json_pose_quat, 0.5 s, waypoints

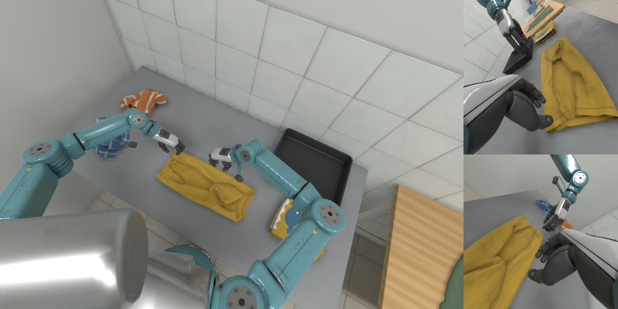R 494 -143 912, 0 0 -100, 34 94 0, 27, tips 16 25 124, 21 68 126, 4 68 125. L 551 77 862, 0 0 -100, -4 100 0, 28, tips 15 -25 124, 21 -68 125, 4 -69 125. Base. Camera 129 -183 1692, 48 0 -88, 14 -99 7
{"right": {"position": [0.494, -0.143, 0.912], "rotation": [0.002, 0.173, 0.985, 0.000], "gripper": 0.027, "thumb": [0.016, 0.025, 0.124], "index": [0.021, 0.068, 0.126], "middle": [0.004, 0.068, 0.125]}, "left": {"position": [0.551, 0.077, 0.862], "rotation": [0.001, 0.019, -1.000, 0.000], "gripper": 0.028, "thumb": [0.015, -0.025, 0.124], "index": [0.021, -0.068, 0.125], "middle": [0.004, -0.069, 0.125]}, "base": [0.000, 0.000, 0.000]}

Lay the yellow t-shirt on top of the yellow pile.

{"right": {"position": [0.493, -0.143, 0.912], "gripper": 0.028, "thumb": [0.015, 0.025, 0.124]}, "left": {"position": [0.549, 0.043, 0.863], "rotation": [0.002, -0.013, -1.000, 0.000], "thumb": [0.015, -0.025, 0.125]}, "base": [0.005, -0.002, 0.063]}
